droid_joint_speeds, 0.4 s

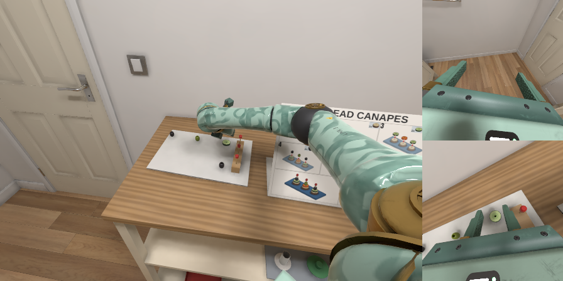R joints 77 50 -87 73 64 -96 -52, 596 -509 80, 30 -65 -70, -91 -42 0, 43. L joints 140 9 92 140 -24 -111 74, 281 573 324, 82 39 -43, 37 -92 -12, 110. Torso joints 369. Base. Head -38 38. Camera 123 -54 539, 62 -49 -61, -62 -78 0

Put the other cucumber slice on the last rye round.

[-0.06, -0.07, -0.01, -0.10, -0.04, 0.04, 0.06, 0.61, 0.00, 0.00, 0.00, 0.00, 0.00, 0.00, 0.00, 0.00, 0.000, 0.000, 0.000, 0.000, 0.00, 0.00]
